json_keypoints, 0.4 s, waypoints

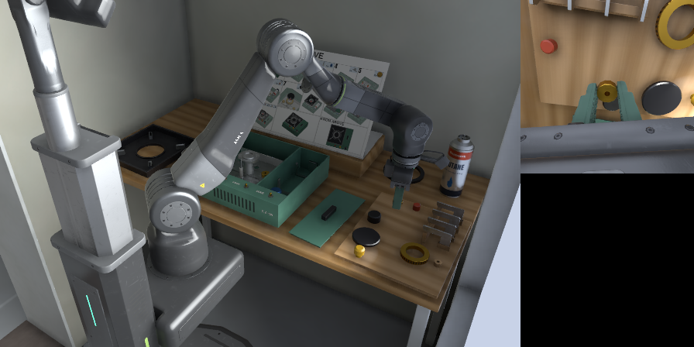R 455 -426 85, 0 0 -100, -98 -19 0, 24. Base. Camera -581 -654 829, 71 45 -55, 53 -85 -1
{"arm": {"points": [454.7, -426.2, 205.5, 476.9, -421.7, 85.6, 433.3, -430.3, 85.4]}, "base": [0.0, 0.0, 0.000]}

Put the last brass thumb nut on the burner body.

{"arm": {"points": [454.6, -278.4, 226.7, 470.9, -271.0, 106.8, 438.6, -283.5, 106.7]}}
